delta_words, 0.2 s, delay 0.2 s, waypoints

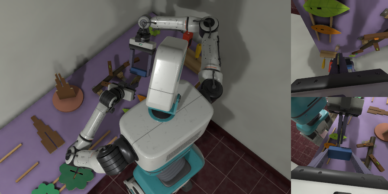R -9 1246 856, -9 84 -54, -88 18 44, 89. L -31 1271 792, 45 60 66, -88 17 43, 3. Base. Camera 1422, 1 87 49, 100 -2 0

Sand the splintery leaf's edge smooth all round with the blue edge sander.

R right 3 down 9 tipaway 0 close 10 L up 2 away 1 tipaway 1 close 2 B500500500
